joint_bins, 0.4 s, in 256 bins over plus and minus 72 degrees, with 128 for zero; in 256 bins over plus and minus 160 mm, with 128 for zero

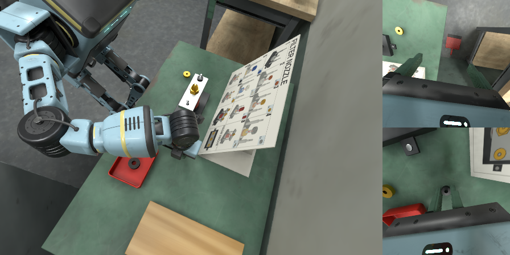R joints 133 45 -95 80 -85 91 -58, 610 -315 12, 0 0 -100, 100 5 0, 21. L joints 159 43 -95 100 -63 103 -122, 487 221 197, 0 0 -100, 0 100 0, 110. Torso joints 264. Base. Camera 674 -513 650, -10 43 -90, 90 43 10

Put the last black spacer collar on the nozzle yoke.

135 125 132 129 132 137 132 30 128 128 128 128 128 128 128 255 128 128 128 128
